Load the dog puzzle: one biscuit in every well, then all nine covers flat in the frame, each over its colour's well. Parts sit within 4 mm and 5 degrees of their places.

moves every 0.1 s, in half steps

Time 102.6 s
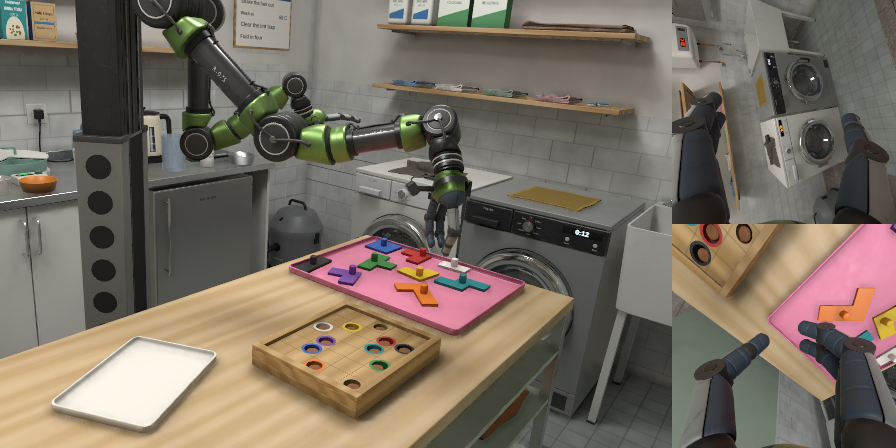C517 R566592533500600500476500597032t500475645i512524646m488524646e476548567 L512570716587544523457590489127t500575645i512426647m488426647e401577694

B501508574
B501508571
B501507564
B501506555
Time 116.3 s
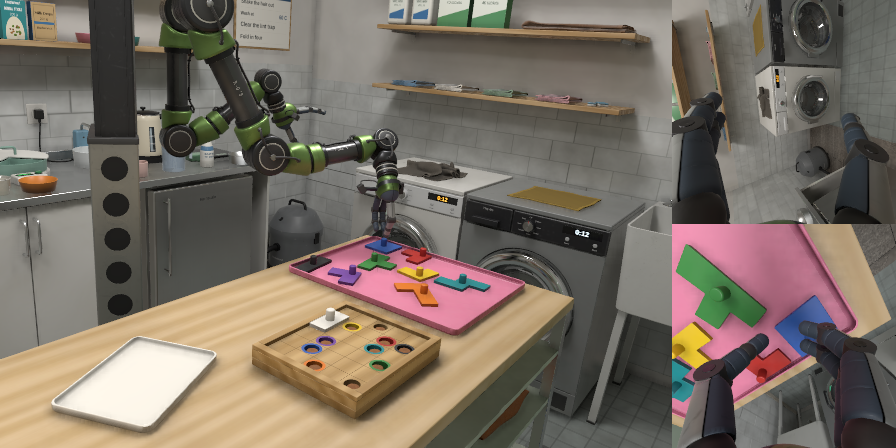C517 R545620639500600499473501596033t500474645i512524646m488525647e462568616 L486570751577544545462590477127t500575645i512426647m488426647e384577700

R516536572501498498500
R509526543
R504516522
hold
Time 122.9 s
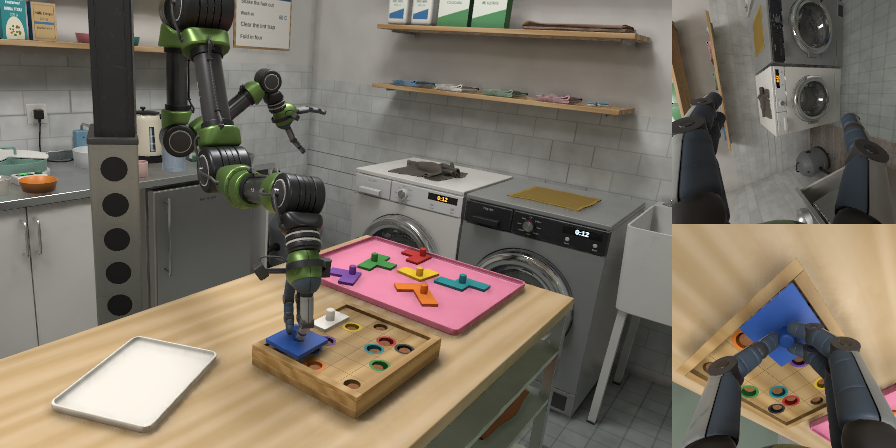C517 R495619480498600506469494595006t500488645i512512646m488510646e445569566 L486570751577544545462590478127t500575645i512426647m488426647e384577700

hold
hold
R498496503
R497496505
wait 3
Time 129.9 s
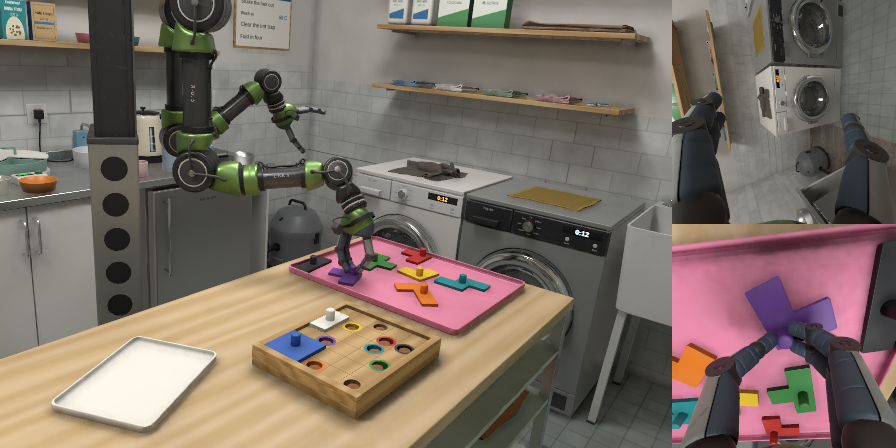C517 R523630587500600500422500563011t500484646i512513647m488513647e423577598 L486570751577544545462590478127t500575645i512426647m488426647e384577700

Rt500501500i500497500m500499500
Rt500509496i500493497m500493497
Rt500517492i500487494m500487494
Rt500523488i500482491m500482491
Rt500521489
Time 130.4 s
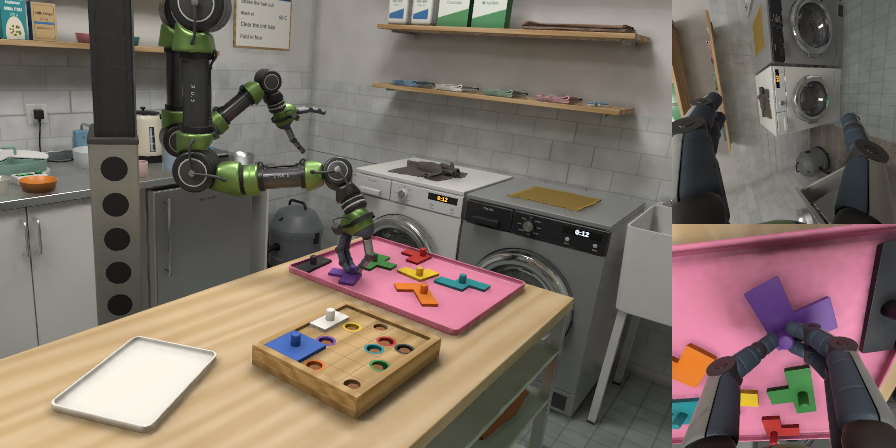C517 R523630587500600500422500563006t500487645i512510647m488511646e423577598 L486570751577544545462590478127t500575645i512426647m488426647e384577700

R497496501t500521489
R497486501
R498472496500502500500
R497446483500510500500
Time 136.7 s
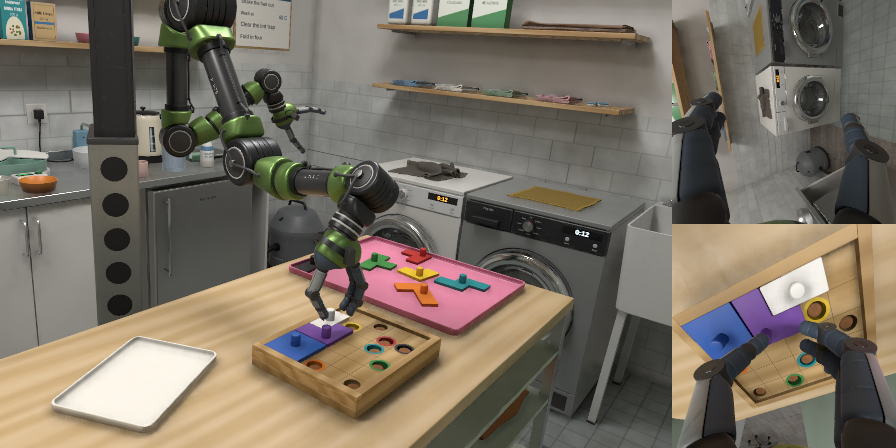C517 R513616497504600504583495556033t500474645i512525646m488525647e462563564 L486570751577544545462590478127t500575645i512426647m488426647e384577700

R606498643496470502500
R612498652496468502500
R615498654499468502500
R617498655499468502500
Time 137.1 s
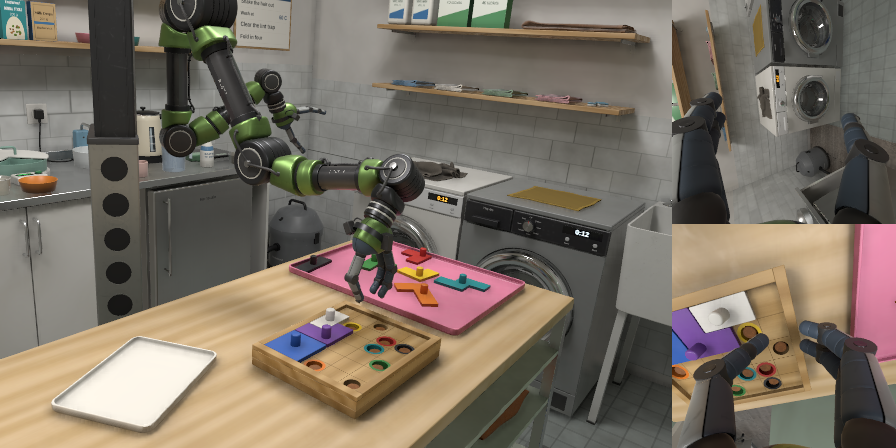C517 R530615520502600502572497569033t500474645i512525646m488525647e467564574 L486570751577544545462590478127t500575645i512426647m488426647e384577700

R617498655499468502500
R615500654497468501500
R611502649497470501500
R604510639497472501500
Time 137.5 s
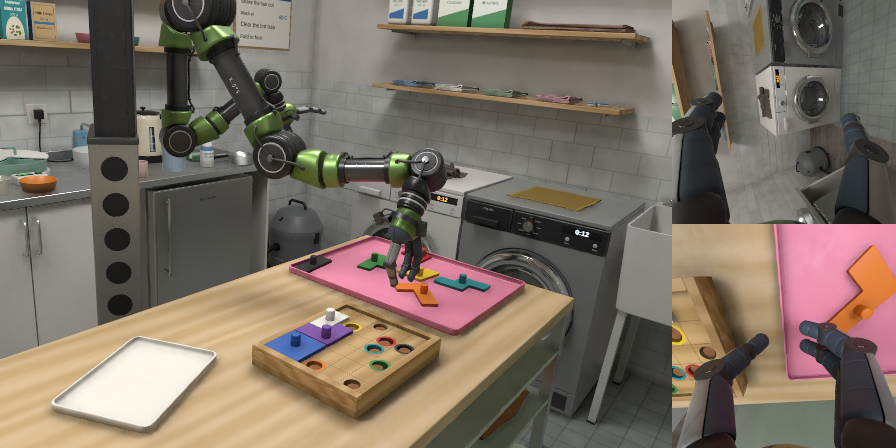C517 R548616543500600501560499580033t500474645i512525646m488525647e476561582 L486570751577544545462590478127t500575645i512426647m488426647e384577700

R590522623498476499500
R574536601500480500500
R553540575500486500500
R534536553
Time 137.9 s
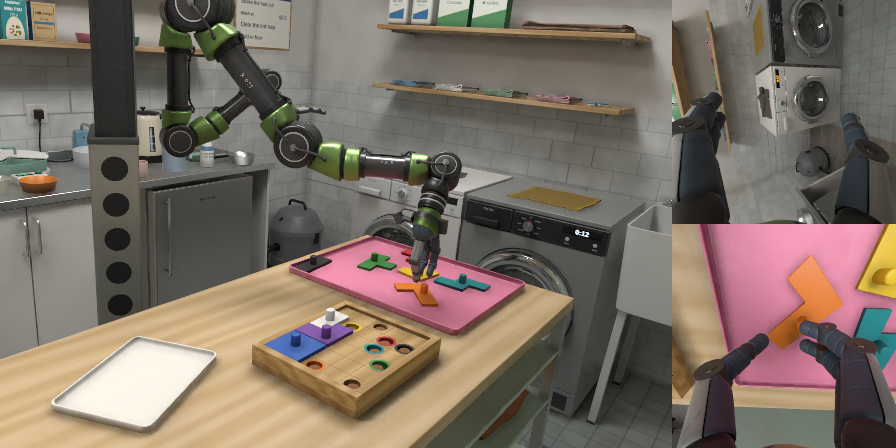C517 R561621560500600500550501587033t500474645i512525646m488525647e485555589 L486570751577544545462590478127t500575645i512426647m488426647e384577700

R520524531
R509514516501498498500
R503506507
hold
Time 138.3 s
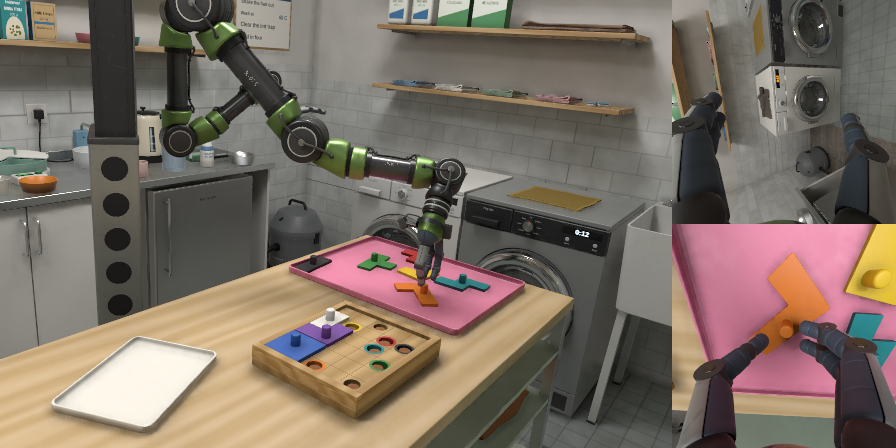C517 R564624564500600500548500588033t500474645i512525646m488525647e488553590 L486570751577544545462590478127t500575645i512426647m488426647e384577700

hold
hold
hold
R496516502t500505500i500496500m500495500
R494530501498500499500
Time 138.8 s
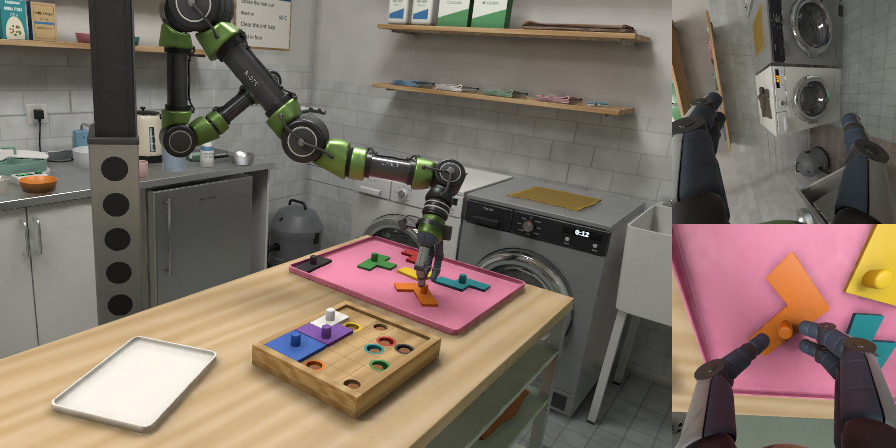C517 R564625564500600500548500588029t500477645i512523646m488523647e488553590 L486570751577544545462590478127t500575645i512426647m488426647e384577700

R494534501t500505500i500496500m500495500
R496524499t500505500i500496500m500495500
R497512501t500505500i500496500m500495500
Rt500505500i500496500m500495500
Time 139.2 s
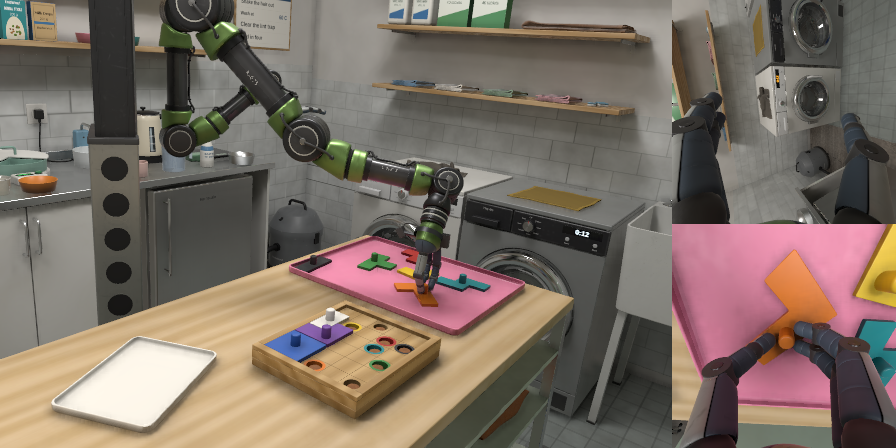C517 R564630564500600499548500588018t500483645i512519646m488517647e489552590 L486570751577544545462590478127t500575645i512426647m488426647e384577700

Rt500505500i500496500m500494500
Rt500505500i500496500m500494500
R497498501t500505500i500496500m500494500
Rt500499500i500496500m500500499
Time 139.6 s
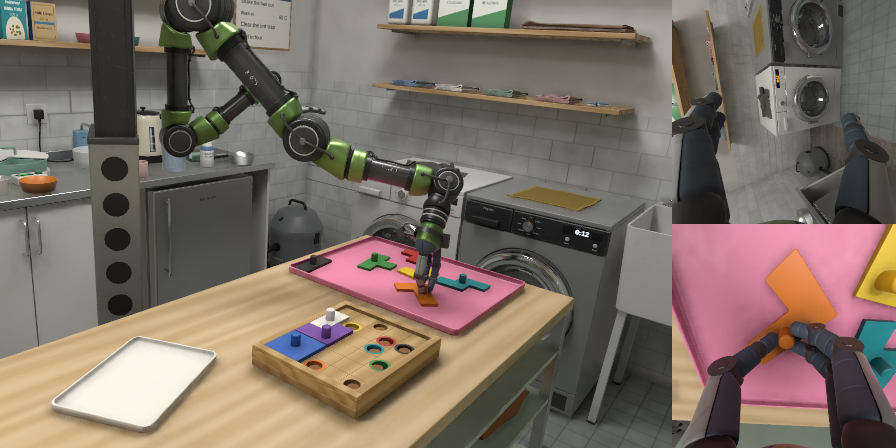C517 R564630564500600499548500588010t500486646i512515646m488513648e489552590 L486570751577544545462590478127t500575645i512426647m488426647e384577700

Ri500496500m500500499
Ri500495500
Rt500505498i500498499m500496498
R497496501t500514494i500494497m500490496
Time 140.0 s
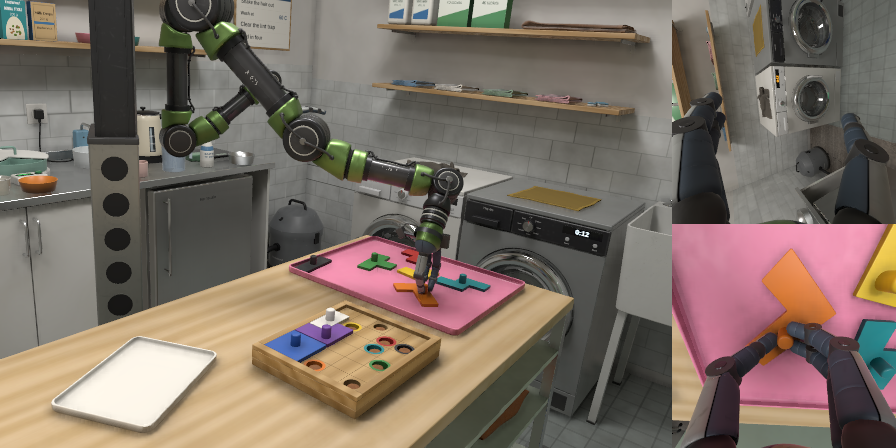C517 R564630564500600499548500588009t500486645i512512646m488513646e489552590 L486570751577544545462590478127t500575645i512426647m488426647e384577700

R497484501t500518492i500490495m500487495
R498468499500502500500
R500442486500512500500t500514494m500487495
R502422470500526500500m500486495
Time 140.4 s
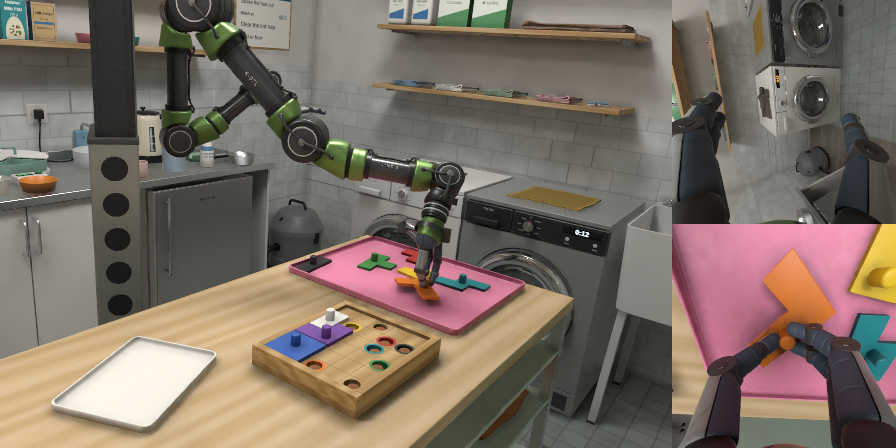C517 R564625563500600499551500586006t500488644i512512646m488513646e488553590 L486570751577544545462590478127t500575645i512426647m488426647e384577700

R504424445501548498500
R505438421502570494500i500489496
R503462403502586487500t500515494i500488495m500485494
R502480395501596481500t500517492i500486494m500483493
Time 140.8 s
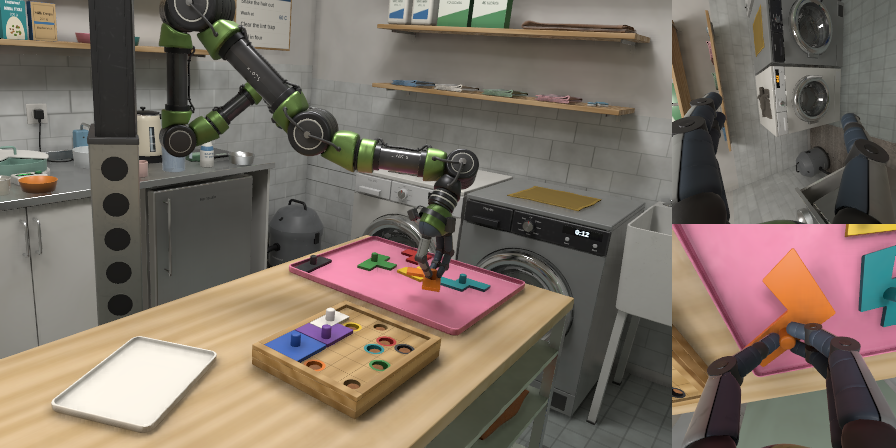C517 R565616552504600499578497563006t500488644i512511646m488513647e493547583 L486570751577544545462590478127t500575645i512426647m488426647e384577700

R496492393501600477500t500516492i500487494m500484493
R490494394500602476500t500513494i500490495m500486494
R485496398497602476500i500490496
R482496403494602477500t500513495
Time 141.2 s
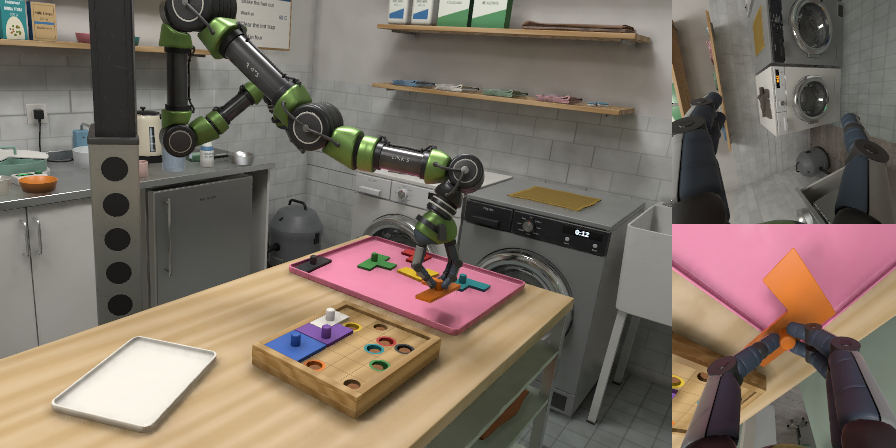C517 R565616537515599495597487520006t500488644i512511646m488513647e494542573 L486570751577544545462590478127t500575645i512426647m488426647e384577700

R477498406491600477500
R473498409493600478500
R467496410498600479500
R463496412504600481500
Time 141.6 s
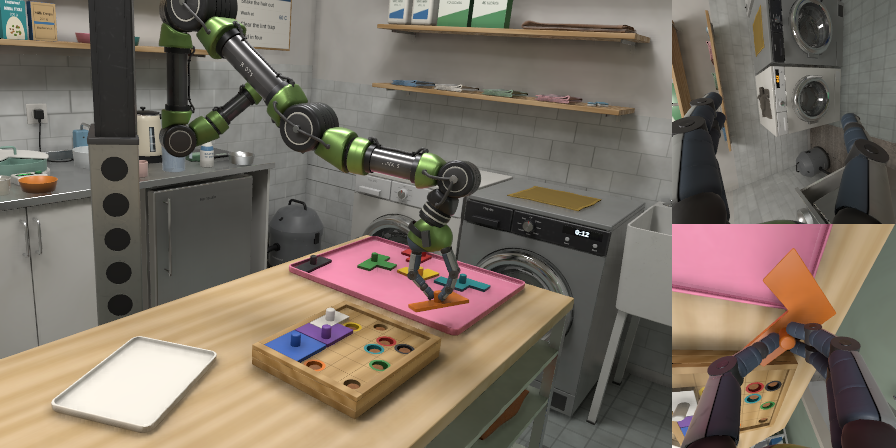C517 R562616520520596481589474462006t500488645i512511646m488512647e491542565 L486570751577544545462590478127t500575645i512426647m488426647e384577700

R460496414511598481500
R456496416515598481500
R451496420520596485500
R446496424522596489500
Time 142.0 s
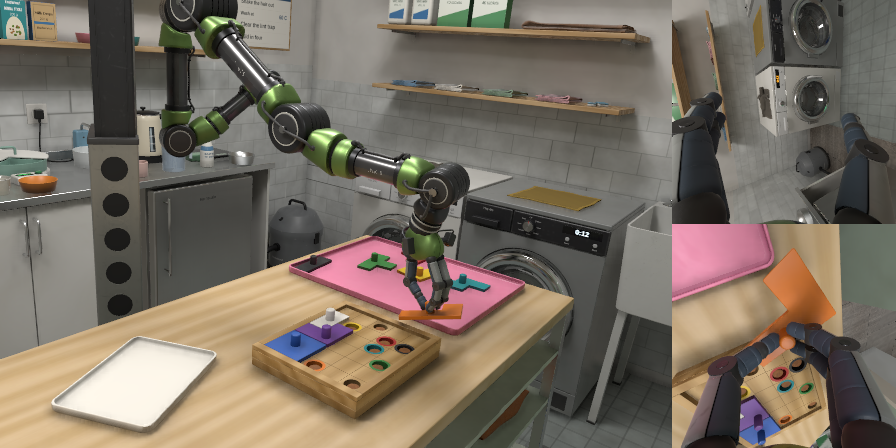C517 R556616509518596478560471425006t500488645i512511646m488512647e486542556 L486570751577544545462590478127t500575645i512426647m488426647e384577700

R442496426522598489500
R438496428521598490500
R433496432522598493500
R428496436524598497500t500514494i500489495m500485493
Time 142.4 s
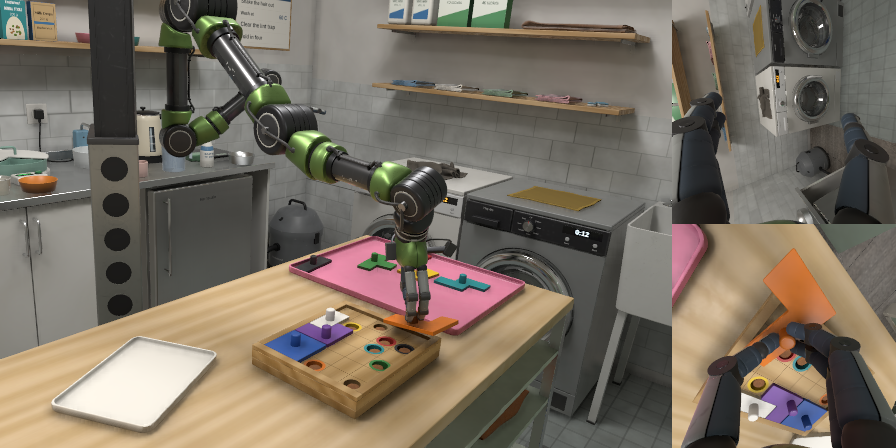C517 R546615496512598482506481402006t500488645i512511646m488512647e479542548 L486570751577544545462590478127t500575645i512426647m488426647e384577700

R422498437523600501500t500513495i500490496m500486494
R417498441524602504500
R413498443522602507500
R410496448519602508500
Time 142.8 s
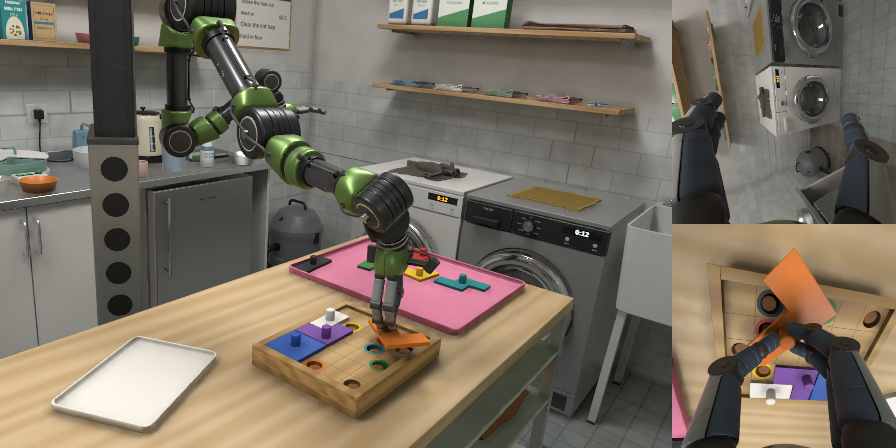C517 R535616487503599490460492409006t500488645i512511646m488512646e471544543 L486570751577544545462590478127t500575645i512426647m488426647e384577700

R406496450514600507500
R404498456508598506500
R408502461505590503500
R417506470502580501500t500514493i500489495m500485493
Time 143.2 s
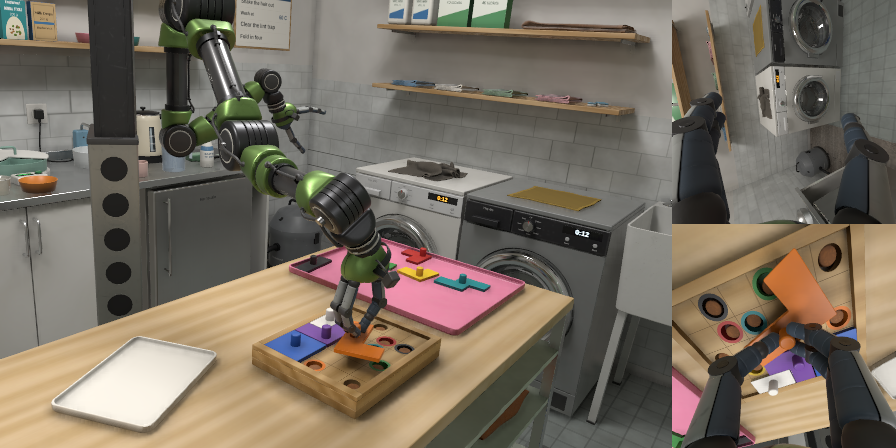C517 R521616480496600497419494441006t500488645i512511646m488512646e461551543 L486570751577544545462590478127t500575645i512426647m488426647e384577700

R431514477500564500500t500516492i500487494m500483492
R448518484500548500500t500518491i500486493m500482491
R465516491499532502500t500519491i500485493m500481491
R479512495
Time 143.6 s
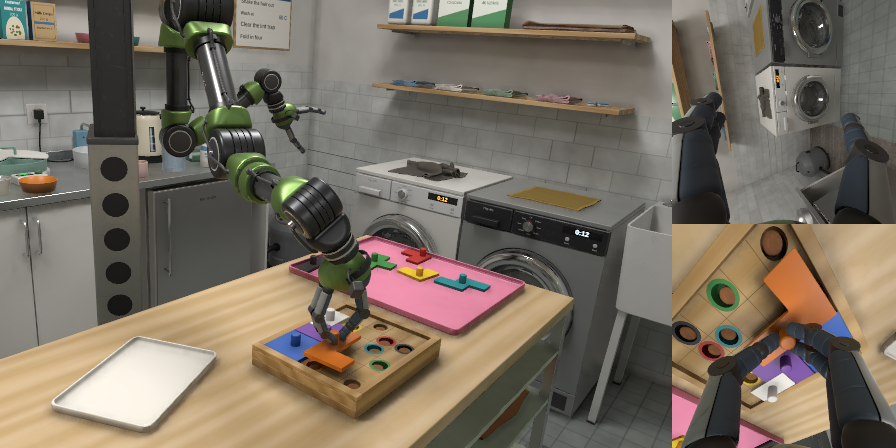C517 R511619476494600499405494469006t500489645i512511645m488512646e455556546 L486570751577544545462590478127t500575645i512426647m488426647e384577700

Rt500516492i500487494m500483492
Rt500512495i500490496m500486494
R494498501500502500500
hold
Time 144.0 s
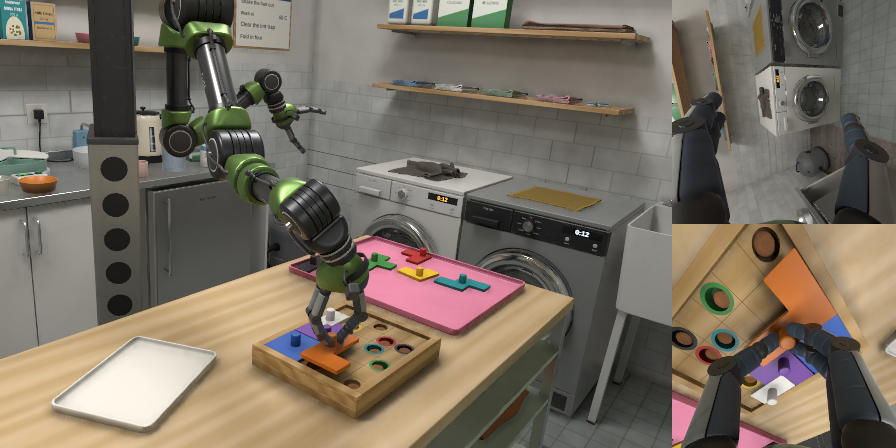C517 R510619476494600499404494471006t500488645i512511646m488512646e454557547 L486570751577544545462590478127t500575645i512426647m488426647e384577700

hold
hold
R498502499503500499500
R498506499504502498500
R497510498
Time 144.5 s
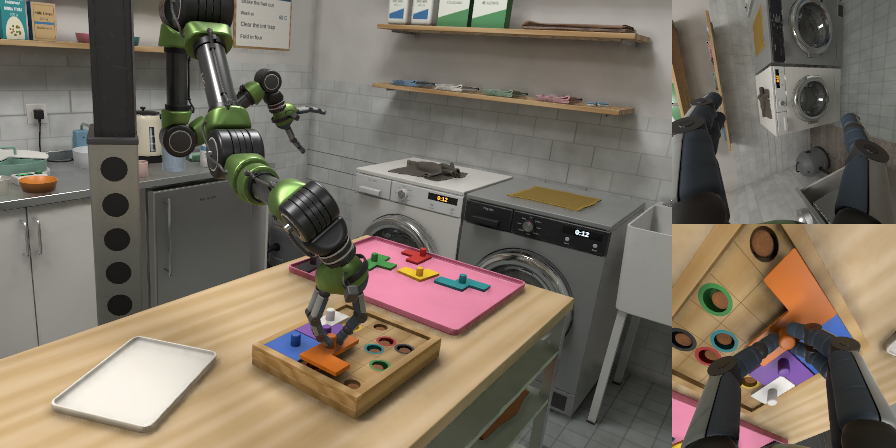C517 R510620476494600500404494472006t500488645i512511646m488512646e454556546 L486570751577544545462590478127t500575645i512426647m488426647e384577700

R497512501503502499500
R496512499
R496510499
R493506500
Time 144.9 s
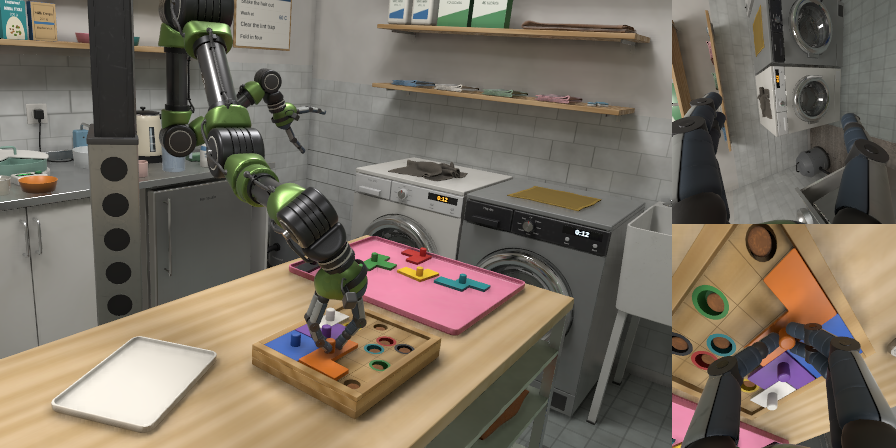C517 R510622476494600501404495473006t500488645i512511646m488512646e455555545 L486570751577544545462590478127t500575645i512426647m488426647e384577700

R493502500
hold
R494498501
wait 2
Rt500509496i500493497m500489495
R497498501500498500500t500503499i500498499m500496499
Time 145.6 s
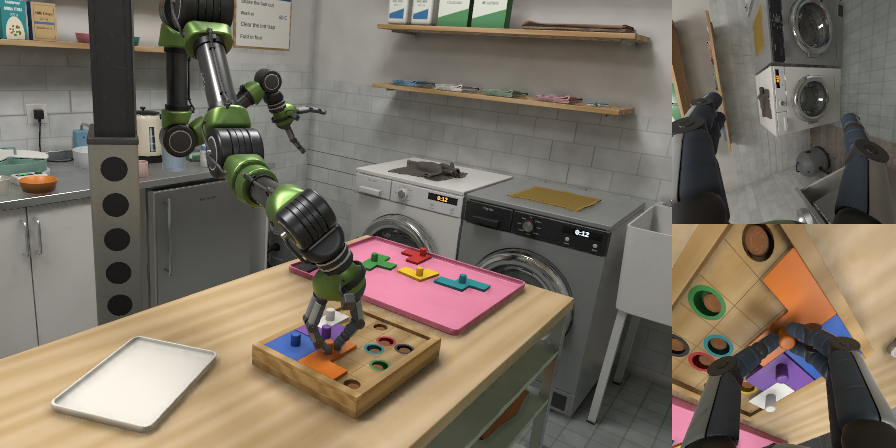C517 R509623476494600501404495473007t500488645i512511646m488512646e454556545 L486570751577544545462590478127t500575645i512426647m488426647e384577700

Rt500499500i500501500m500501500
Rt500498500i500502500m500502500
Rt500497500i500503500m500503500
Rt500496500i500504500m500504500
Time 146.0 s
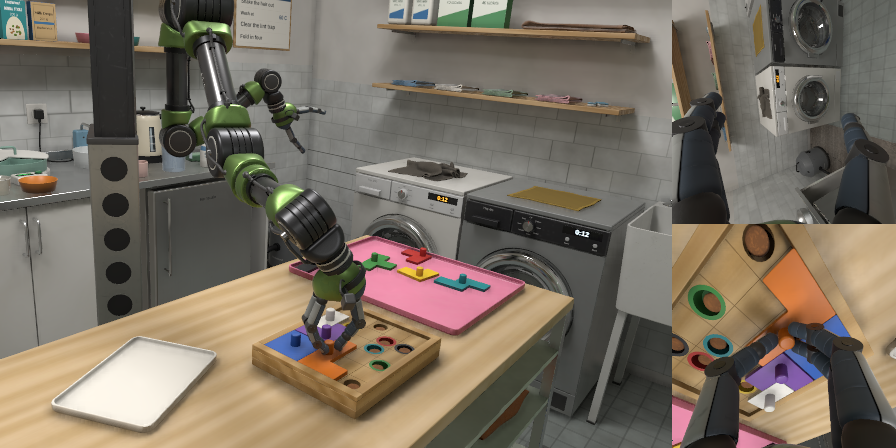C517 R509623476494600501404495472012t500485645i512514646m488515647e454555545 L486570751577544545462590478127t500575645i512426647m488426647e384577700

R496486502t500489500i500512500m500511500
R498474503i500510501
R499464509m500506500
R502462518500496500500m500502500
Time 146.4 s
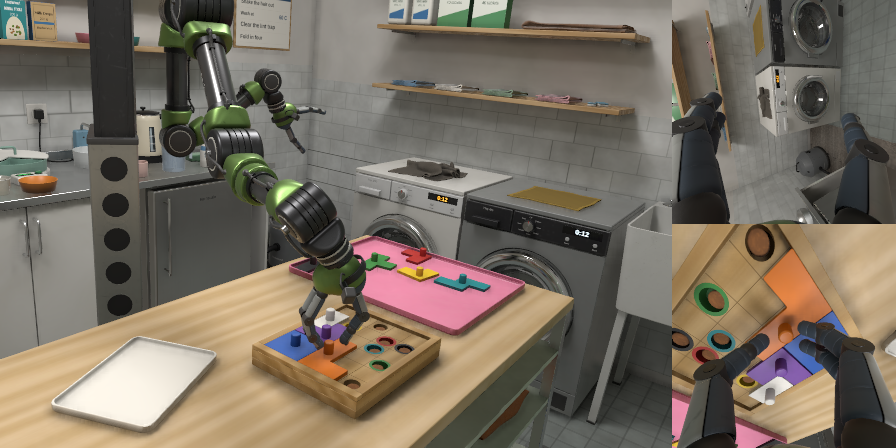C517 R509619476494600501404495472032t500475645i512524647m488524647e454556546 L486570751577544545462590478127t500575645i512426647m488426647e384577700

R507470546501490498500
R513482580501482498500
R521492621499472497500
R527496655499464497500
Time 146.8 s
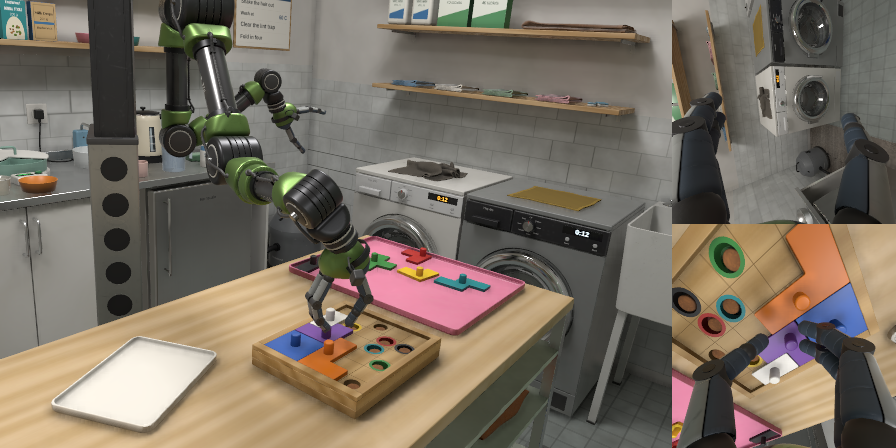C517 R512617488495600500408496462033t500474645i512524647m488524647e453561553 L486570751577544545462590478127t500575645i512426647m488426647e384577700

R533496678499456497500
R535496689501452498500
R536498692501448498500
R536498692501446498500
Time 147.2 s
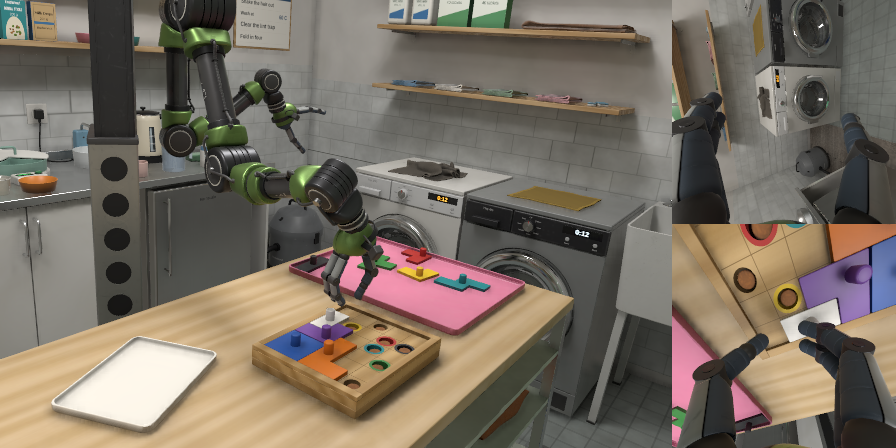C517 R518616517496600499420496440033t500474645i512524647m488524647e449569570 L486570751577544545462590478127t500575645i512426647m488426647e384577700

R533500692502444497500
R533498692504442498500
R533498692504438498500
R536498692504436498500
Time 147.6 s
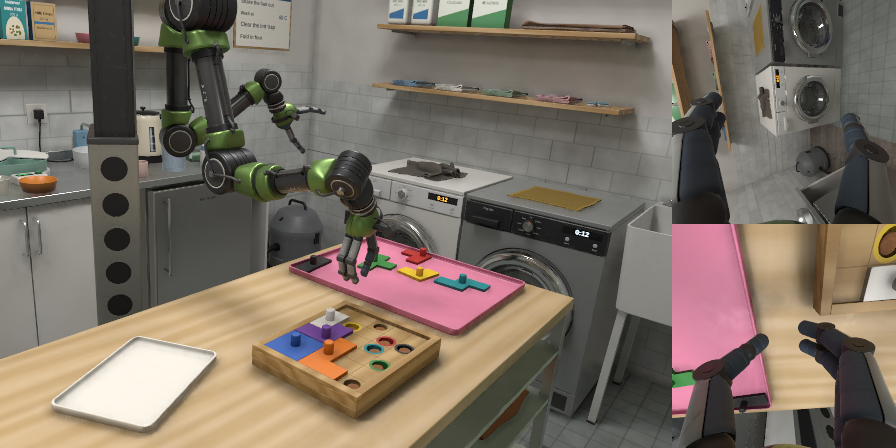C517 R524616547498600498443497418033t500474645i512524647m488524647e446573582 L486570751577544545462590478127t500575645i512426647m488426647e384577700

R536500692504434498500
R536500692504434498500
R536498692504434498500
R537498690504434498500
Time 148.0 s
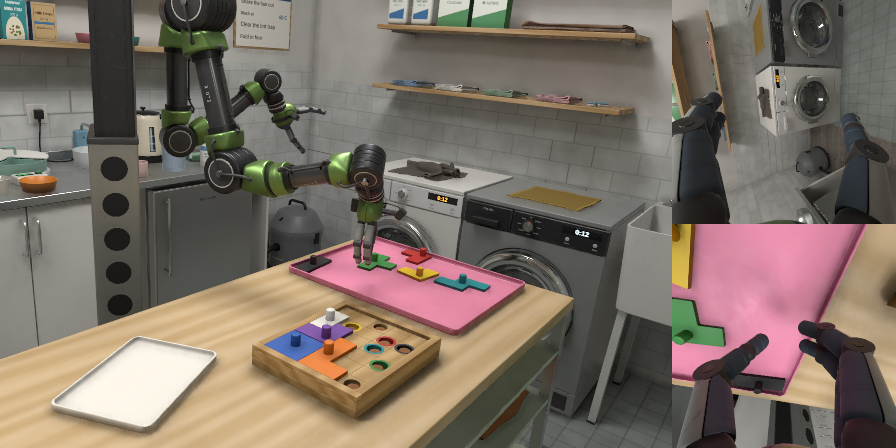C517 R530616577499600499475498403033t500474645i512524647m488524647e446574589 L486570751577544545462590478127t500575645i512426647m488426647e384577700

R536502685504436498500
R535508675504440498500
R530520654503448499500
R524532631503456499500
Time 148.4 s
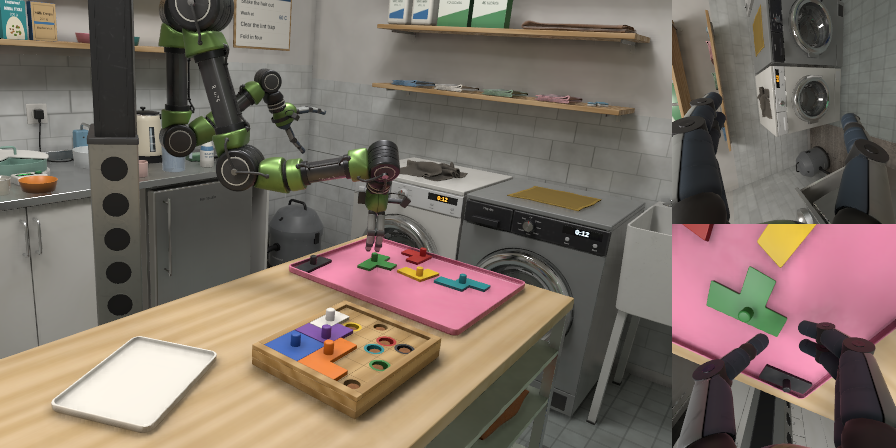C517 R535618603500600499506499400033t500474645i512524647m488524647e450573594 L486570751577544545462590478127t500575645i512426647m488426647e384577700

R517538599503468499500
R513534570503478499500
R506526541
R502516521
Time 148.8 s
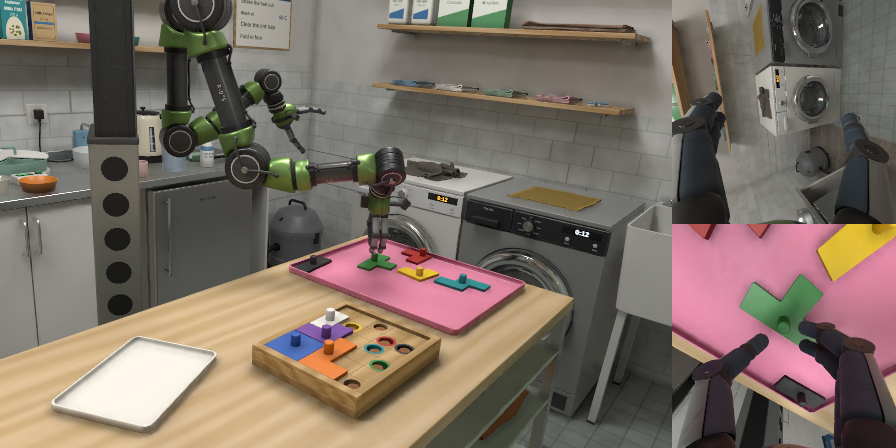C517 R537623614500600500518500402033t500474645i512524647m488524647e454572597 L486570751577544545462590478127t500575645i512426647m488426647e384577700

R502508508501496498500
hold
R499500502
hold
hold
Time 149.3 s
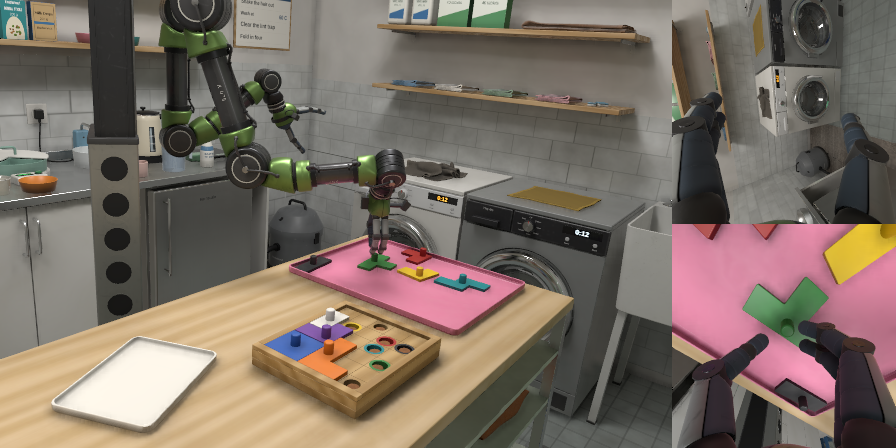C517 R537624615500600500520500402033t500474645i512524647m488524647e454572598 L486570751577544545462590478127t500575645i512426647m488426647e384577700

R500514500t500504500i500495500m500495500
R503530499
R503534499t500504500i500495500m500495500
R503526499t500504501i500495500m500495500
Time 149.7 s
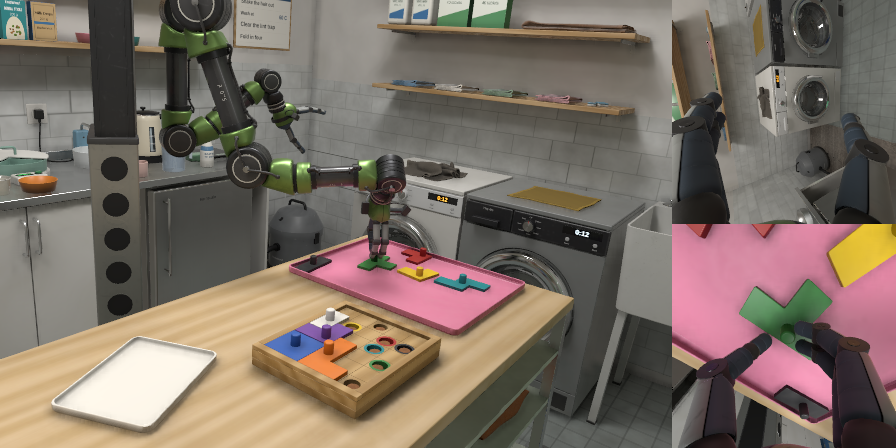C517 R538628615500600500520500402025t500478645i512520647m488520647e455572598 L486570751577544545462590478127t500575645i512426647m488426647e384577700

R501514498t500504501i500495500m500495500
Rt500504500i500495500m500495500
Rt500506500i500495500m500495500
R497500501t500506500i500495500m500495500
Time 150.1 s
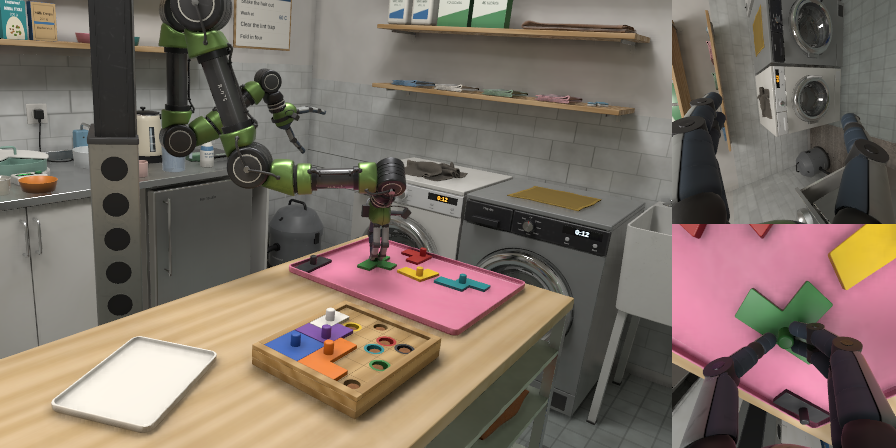C517 R538630615500600500520500402012t500484646i512513647m488514647e455572598 L486570751577544545462590478127t500575645i512426647m488426647e384577700

Rt500505500i500495500m500495500
Rt500501500i500494500m500499500
Rt500506497i500496498m500496498
Rt500514493i500491495m500489495
Rt500521490i500487493m500484493
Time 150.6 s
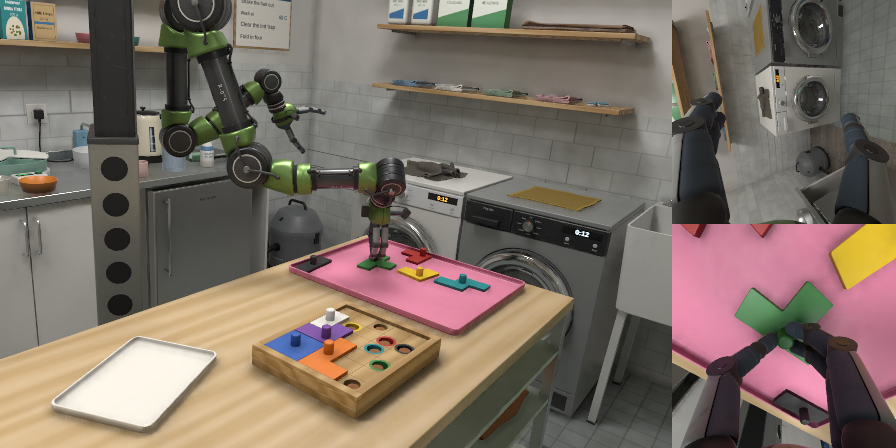C517 R538630615500600500520500402008t500486646i512511647m488512647e455572598 L486570751577544545462590478127t500575645i512426647m488426647e384577700

R498496499499500497500t500516493i500489495m500487495
R497486501498500489500
R495472497495500475500i500489495
R493444485490492464500i500488495m500486494
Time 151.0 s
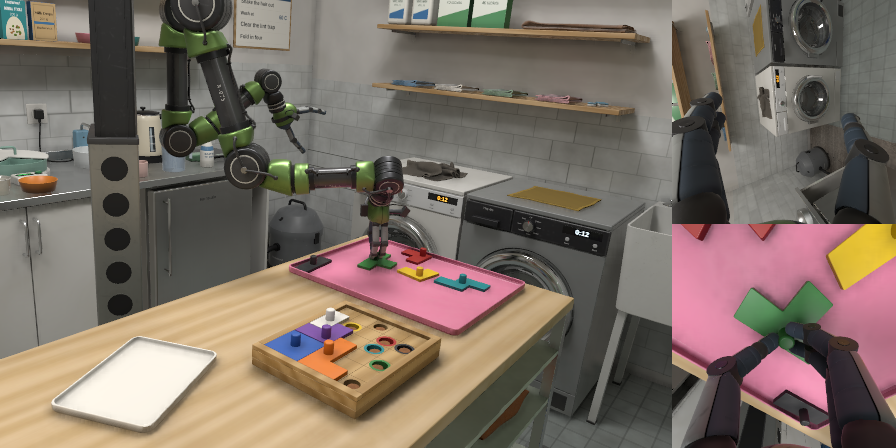C517 R538629615503600500520499402006t500488645i512510646m488512647e452573598 L486570751577544545462590478127t500575645i512426647m488426647e384577700

R489420463483482457500
R485408429474464453500
R482414395464448453500t500518492i500486494m500485493
R481438365455434457500t500520490i500485493m500483492
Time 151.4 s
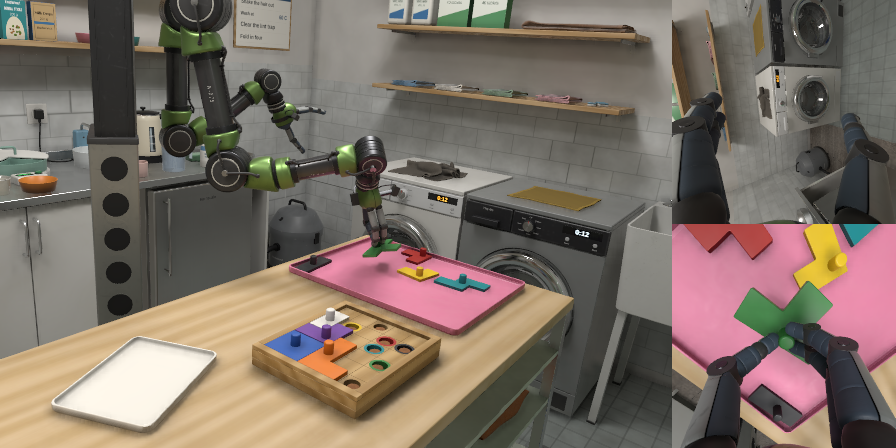C517 R538618608526596493529485405006t500487645i512510646m488512646e442575597 L486570751577544545462590478127t500575645i512426647m488426647e384577700

R479464347448428459500i500484493m500482492
R478486337445426467500
R477496332444426476500
R478500330445426489500
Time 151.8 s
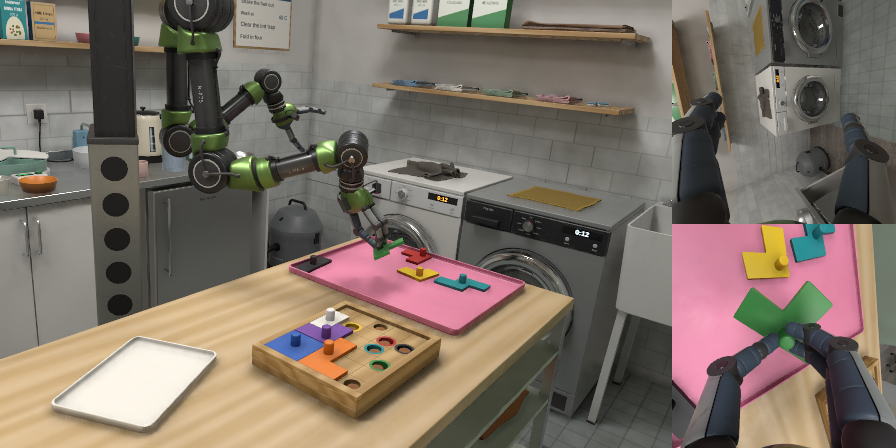C517 R535611581553583483556450434006t500488644i512510646m488512646e433577596 L486570751577544545462590478127t500575645i512426647m488426647e384577700

R478500330444426500500
R478500330442428514500
R481500329441428525500
R482500328445428538500
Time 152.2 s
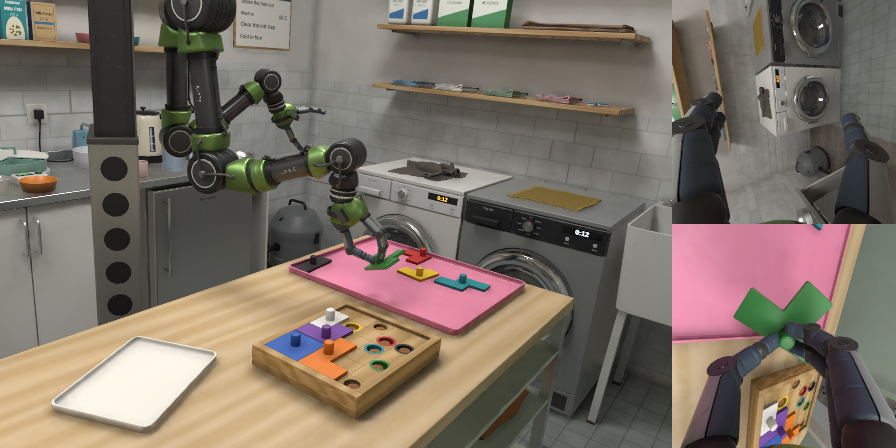C517 R533611558559578481573438472006t500488644i512510646m488512646e435576594 L486570751577544545462590478127t500575645i512426647m488426647e384577700

R482500328450426548500
R483498326457422555500
R483496326464416560500
R485496324471412560500
